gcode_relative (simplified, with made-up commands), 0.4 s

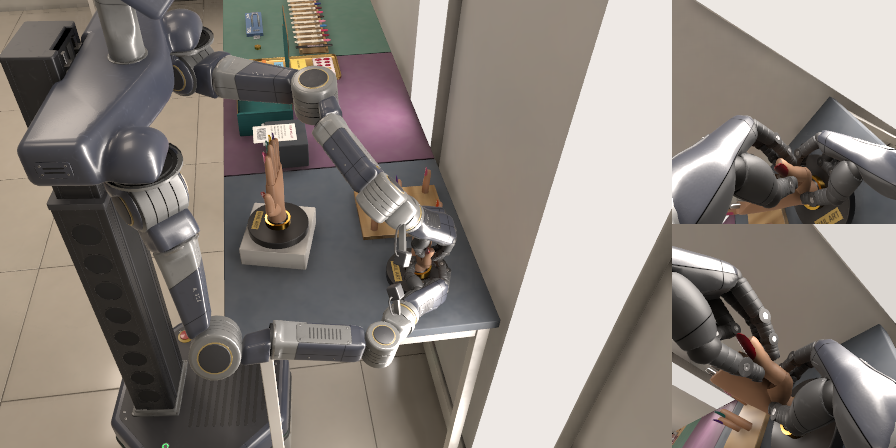R 573 -105 82, -3 100 -6, 100 3 -1, 22, tips 15 28 124, 25 64 126, 6 67 125, -10 43 56, -22 41 51. L 579 -135 138, -1 32 -95, -100 -5 -1, 8, tips 13 -31 125, 23 -55 125, 6 -55 123, -11 -43 56, -22 -42 51. Base. Camera 370 -1003 1046, 2 73 -69, 100 -2 0

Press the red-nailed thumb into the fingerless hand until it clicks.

T1 G91 G1 X0.8 Y-0.2 Z-0.6 A0.0 B0.0 C0.0 S7.4
T2 G91 G1 X0.5 Y-0.2 Z17.3 A0.0 B0.0 C0.0 S0.0
